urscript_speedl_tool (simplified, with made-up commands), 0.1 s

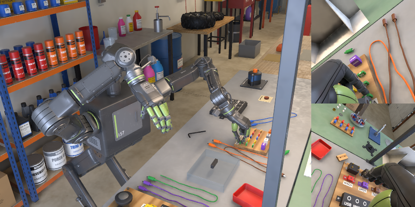R -27 491 883, 0 100 0, 72 0 -70, 96, tips 15 -12 123, 21 106 124, 4 106 125, -13 107 122, -28 104 102. L 344 783 1191, 4 100 -2, -88 4 47, 0, tips 15 -39 124, 17 -55 126, 7 -43 68, -9 -40 60, -21 -41 55. Base. Camera 1676, -2 44 90, 100 5 0

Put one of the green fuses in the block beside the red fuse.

right: speedl(in_tool([0.000, 0.000, 0.000, 0.00, 0.00, 0.00]), a=5)
right: rq_move(0)
right: set_thumb([0.000, 0.000, 0.000])
right: set_index([0.000, 0.000, 0.000])
right: set_middle([0.000, 0.000, 0.000])
right: set_ring([0.000, 0.000, 0.000])
right: set_little([0.000, 0.000, 0.000])
left: speedl(in_tool([-0.004, 0.001, -0.041, 0.00, 0.00, 0.00]), a=5)
left: rq_move(255)
left: set_thumb([0.000, 0.000, 0.000])
left: set_index([0.000, 0.000, 0.000])
left: set_middle([0.000, 0.000, -0.015])
left: set_ring([0.000, -0.005, -0.015])
left: set_little([0.000, 0.000, 0.000])
set_base([0.000, 0.000, 0.00])
